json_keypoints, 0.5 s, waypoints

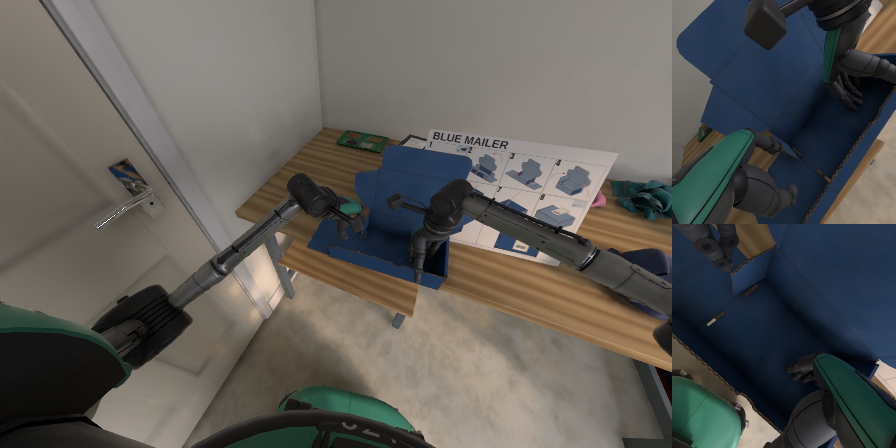R 455 -106 828, -56 2 -83, 83 -1 -56, 96, tips 16 -12 123, 21 106 124, 4 103 125, -12 107 121, -28 104 102. L 500 74 873, 2 0 -100, -87 49 -1, 54, tips 15 -34 124, 20 -100 126, 4 -107 126, -10 -38 59, -21 -38 54. Base. Head 12 42. Camera 117 17 1329, 66 15 -74, 21 -98 -2
{"right": {"points": [522.1, -108.9, 926.8, 406.6, -105.8, 860.3, 502.5, -107.0, 795.0], "thumb": [15.6, -11.8, 123.1], "index": [21.2, 106.3, 123.9], "middle": [4.0, 103.3, 125.4], "ring": [-12.4, 107.3, 121.0], "little": [-28.2, 104.0, 102.4]}, "left": {"points": [498.7, 74.1, 993.2, 468.1, 92.5, 872.8, 532.9, 55.9, 873.7], "thumb": [14.9, -34.2, 124.5], "index": [20.1, -100.3, 125.9], "middle": [3.7, -106.9, 125.6], "ring": [-10.0, -37.6, 58.7], "little": [-21.2, -37.8, 54.4]}, "base": [0.0, 0.0, 0.000], "head": [0.210, 0.741]}

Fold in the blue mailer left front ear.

{"right": {"points": [523.9, -109.3, 916.1, 406.5, -106.6, 853.2, 500.2, -107.3, 785.0], "thumb": [15.5, -11.9, 123.1], "index": [22.9, 111.5, 122.3], "middle": [4.4, 124.8, 120.4], "ring": [-12.4, 107.1, 121.1], "little": [-28.3, 105.0, 102.2]}, "left": {"points": [423.9, 127.5, 1009.2, 391.1, 145.6, 889.0, 458.3, 109.6, 889.4], "thumb": [15.0, -34.3, 124.5], "index": [21.0, -104.7, 124.8], "middle": [4.1, -106.8, 125.6], "ring": [-10.2, -37.6, 58.9], "little": [-20.5, -37.9, 54.2]}, "base": [0.0, 0.1, 0.000]}
